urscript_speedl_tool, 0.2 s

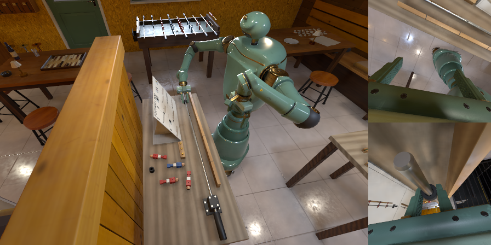R 2 869 1023, 12 68 -72, 99 0 17, 29. L 250 592 577, 0 100 0, -34 0 94, 110. Base. Camera 926, -1 74 68, 100 1 0

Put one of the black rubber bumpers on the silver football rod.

speedl(in_tool([0.000, -0.002, 0.004, 0.00, 0.00, 0.00]), a=5) # right
rq_move(154) # right
speedl(in_tool([0.000, 0.000, 0.000, 0.00, 0.00, 0.00]), a=5) # left
rq_move(0) # left
set_base([0.000, 0.000, 0.00])
